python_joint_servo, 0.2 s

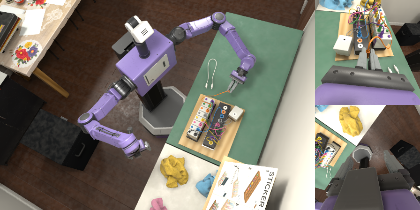R joints 155 67 51 91 -8 -146 101, 441 -419 1208, 0 0 -100, -36 -93 0, 94. L joints 59 73 112 95 116 76 -102, 508 251 963, 8 -83 -55, -100 -9 0, 12. Torso joints 751. Base. Camera 836 -377 2490, -37 15 -92, 70 70 -17
right.servo_j([2.697, 1.161, 0.897, 1.591, -0.140, -2.548, 1.754])
right.gripper.move(0.094)
left.servo_j([1.036, 1.275, 1.958, 1.662, 2.018, 1.327, -1.784])
left.gripper.move(0.012)
torso.move(0.751)
base.move(0.000, 0.000, 0.000)

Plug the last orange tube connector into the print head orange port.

right.servo_j([2.698, 1.161, 0.897, 1.592, -0.140, -2.548, 1.755])
left.servo_j([0.814, 1.316, 2.015, 1.692, 2.459, 1.030, -1.939])
left.gripper.move(0.000)
